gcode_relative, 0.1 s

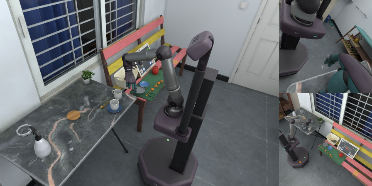R 411 0 873, 0 0 -100, -74 68 0, 84, tips 15 -3 125, 24 95 126, 6 96 126, -10 40 66, -21 39 60. Base. Camera -146 1055 1771, 33 -71 -62, -88 -47 7

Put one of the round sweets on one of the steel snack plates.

G91 G1 X0.0 Y0.0 Z0.0 A0.0 B0.0 C0.0 S84.0
M100 (base) -13.3 -27.8 0.0
